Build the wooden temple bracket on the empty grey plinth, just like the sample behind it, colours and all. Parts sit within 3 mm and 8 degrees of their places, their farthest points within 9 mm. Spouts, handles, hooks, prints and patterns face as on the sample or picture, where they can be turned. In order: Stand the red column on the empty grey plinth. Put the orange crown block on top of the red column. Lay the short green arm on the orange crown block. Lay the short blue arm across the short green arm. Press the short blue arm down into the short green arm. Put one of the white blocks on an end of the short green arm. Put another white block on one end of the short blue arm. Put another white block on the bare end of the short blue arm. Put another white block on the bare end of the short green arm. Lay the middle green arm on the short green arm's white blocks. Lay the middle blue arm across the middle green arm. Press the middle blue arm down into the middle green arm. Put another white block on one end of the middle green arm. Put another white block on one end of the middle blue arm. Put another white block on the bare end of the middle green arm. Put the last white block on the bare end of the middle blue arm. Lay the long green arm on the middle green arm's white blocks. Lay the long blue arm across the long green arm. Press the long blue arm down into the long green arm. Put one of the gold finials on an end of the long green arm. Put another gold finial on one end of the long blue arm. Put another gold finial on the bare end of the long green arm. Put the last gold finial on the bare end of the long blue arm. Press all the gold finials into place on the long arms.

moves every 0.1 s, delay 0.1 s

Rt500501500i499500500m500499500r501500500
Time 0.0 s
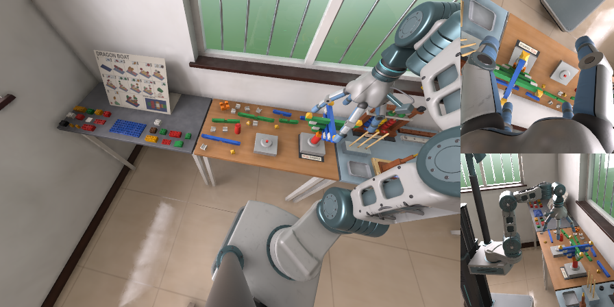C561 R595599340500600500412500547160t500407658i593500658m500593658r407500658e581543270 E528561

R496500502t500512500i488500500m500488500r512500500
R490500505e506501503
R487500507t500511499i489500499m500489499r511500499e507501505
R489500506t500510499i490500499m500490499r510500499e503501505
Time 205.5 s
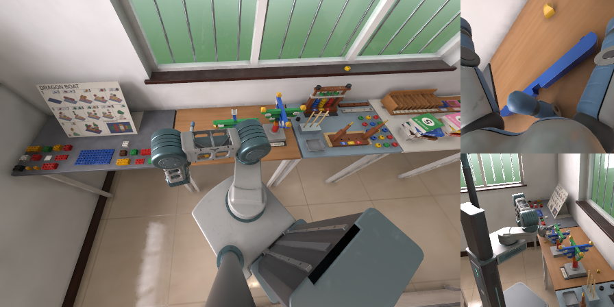C561 R445693378507551586495586449077t500375637i626500636m500471589r369500631e452596309 E464561

R500491500t500499499m500501502
R500485497
R500482495t500500499
R500482496t500501501
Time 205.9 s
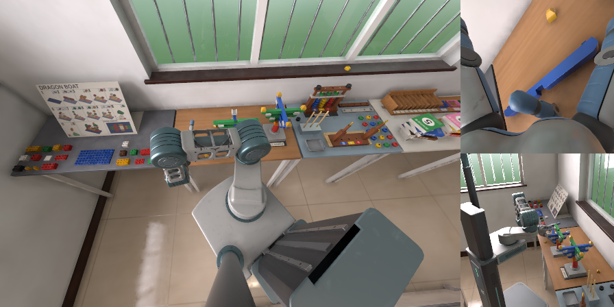C561 R445688377507550586496587450080t500373635i626500636m500472591r369500631e454592307 E464561

R500483497
R500483496t500499499
R499483496500500500500
R499484498496500500500
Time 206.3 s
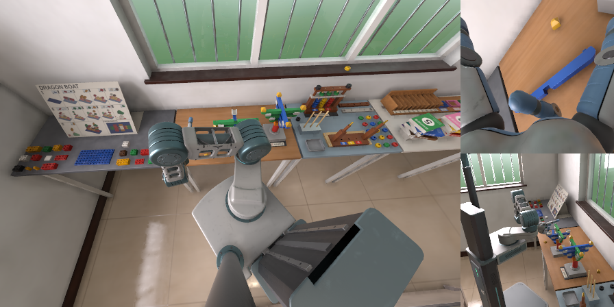C561 R445681375507550586496587450079t500374636i626500636m500472591r369500631e456585307 E464561

R500487500492500501500e519474513
R501489501487500501500
R501489501484500501500
R500489502483500501500
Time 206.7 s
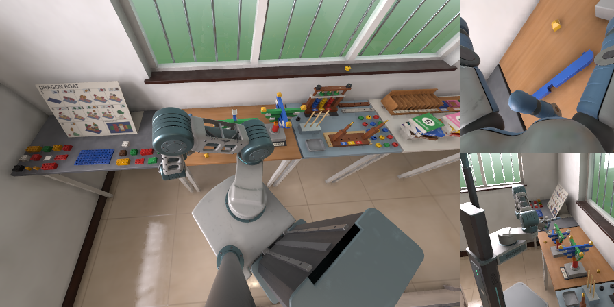C561 R445675375506562579495579439078t500375636i626500636m500472591r369500631e465572314 E464561

R500490502482500501500
R501491502482501501500
R500491502482501502500
R500492502482500502500
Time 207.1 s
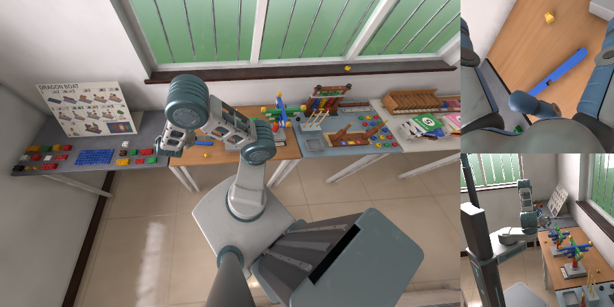C561 R445672375505580560494561421078t500375636i626500636m500472591r369500631e477560324 E464561

R501491502482500502500
R500491502482500501500
R500491502482500501500
R500492501482500502500
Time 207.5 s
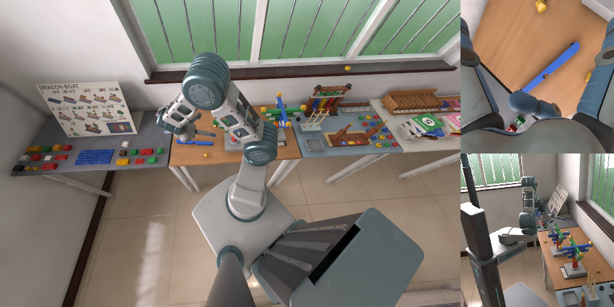C561 R445668375504592538493538408078t500375636i626500636m500472591r369500631e487555332 E464561

R500492502482500502500
R500493502484500501500
R500496502486500501500
R500502501487500501500
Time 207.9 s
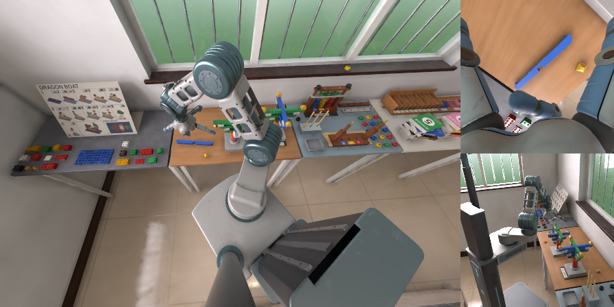C561 R445665375501599515492515401078t500375636i626500636m500472591r369500631e492555339 E464561

R501507502487500501500
R500509501491500501500
R500508500
hold
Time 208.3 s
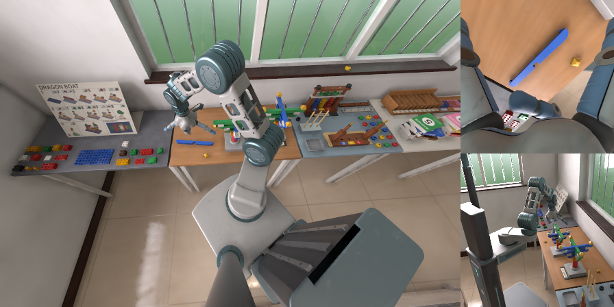C561 R445668375500600500492500400078t500375636i626500636m500472591r369500631e492557344 E464561

hold
hold
Rt500537521i456500522m500527547r549500527
Rt500544521m500567566r549500526
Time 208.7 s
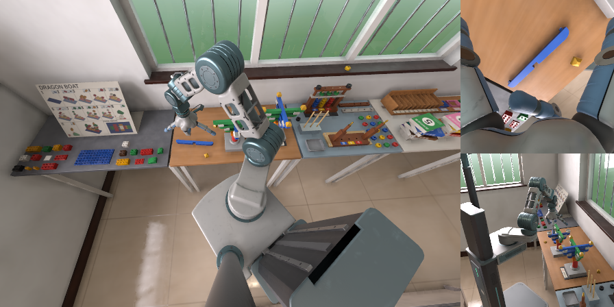C561 R445669375500600500492500400074t500381642i619500641m500474599r376500638e492557344 E464561

Ri462500516m500565558
Rt500520504i479500504r522500505
Rt500514501i486500501r515500502
Rt500513500i487500500m500508502r514500500
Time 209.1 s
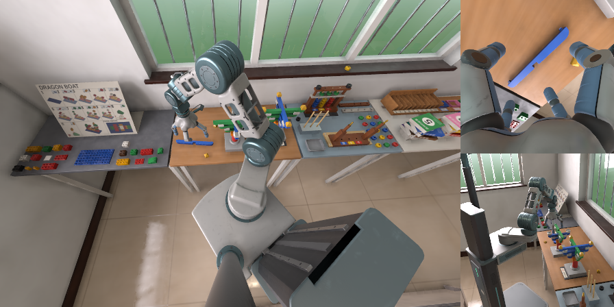C561 R445669375500600500492500400095t500423658i579500657m500536657r421500657e492557344 E464561

Rt500511500i487500500r512500500
Rt500511500i488500500r511500500
Rt500512500i488500500r512500500
Rt500512500i488500500r512500500
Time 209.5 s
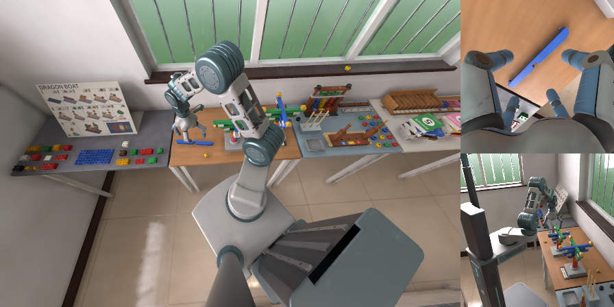C561 R445669375500600500492500400082t500438658i564500657m500539657r435500658e492557344 E464561

Rt500512500i488500500r512500500
Rt500512500i488500500r512500500
Rt500512500i488500500r512500500
Rt500512500i488500500r512500500
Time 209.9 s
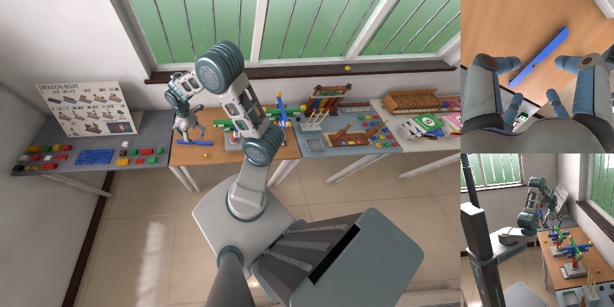C561 R445669375500600500492500400067t500453658i550500657m500539657r449500658e492557344 E464561

Rt500505500i489500500r511500500
Rt500504500i495500500r505500500
Ri499500500m500499500r501500500
Rt500505499i496500499m500494499r505500499
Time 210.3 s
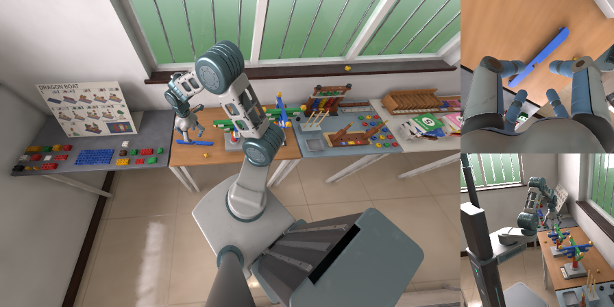C561 R445669375500600500492500400060t500460658i541500657m500539657r458500658e492557344 E464561

Rt500501500i498500500m500501500r503500500
Rm500502500
hold
hold
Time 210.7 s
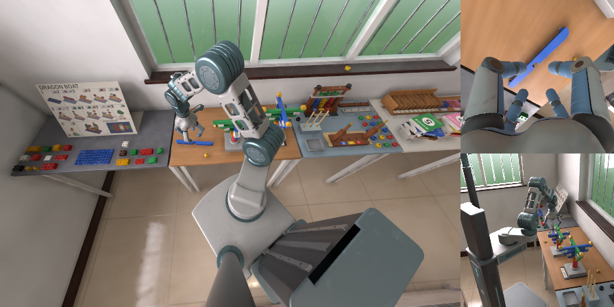C561 R445669375500600500492500400059t500461658i540500657m500539657r461500658e492557344 E464561

R500508501
R499516501
R498524501
R497527501
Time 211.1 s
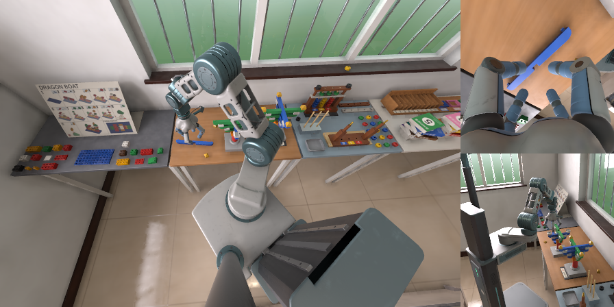C561 R445675375500600500492500400059t500461658i540500657m500540657r461500658e489560346 E464561

R497527501
R498524501
R499518500e494512504
R500512500
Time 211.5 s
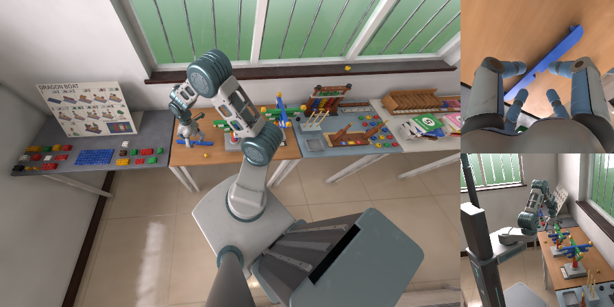C561 R444685375500600500492500400059t500461658i540500657m500540657r461500658e484565349 E464561

R501506500
hold
hold
hold
R500502500500499499500
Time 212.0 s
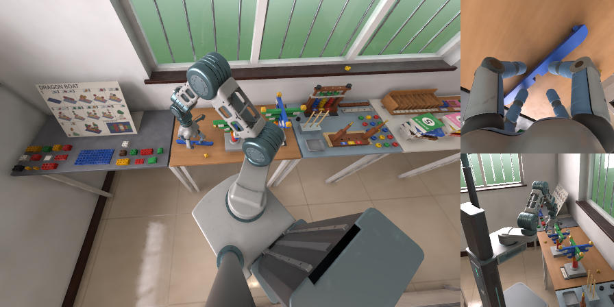C561 R444686375500600500492500400059t500461658i540500657m500540657r461500658e483566350 E464561

R500504500
R500504500
R500503499r499500500
R500503498
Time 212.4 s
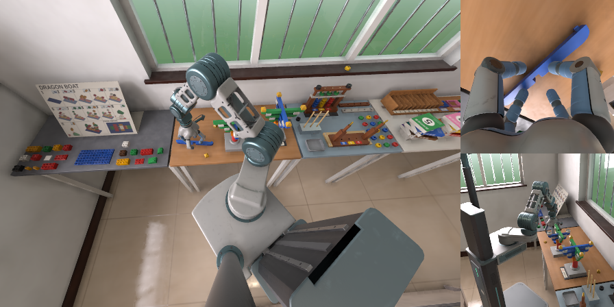C561 R444687375500600500493500400059t500461658i539500657m500540657r461500657e483567350 E464561

R500502497
R500502496
R500502495
R500502494r498500501
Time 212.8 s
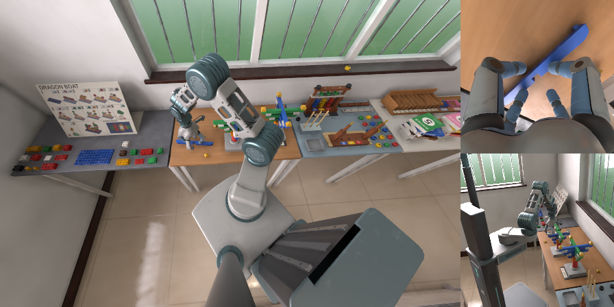C561 R444687374501600500493500400059t500461658i539500657m500540657r461500657e483567349 E464561

R500502494
R500502494
R500502494
R500503494i501500501
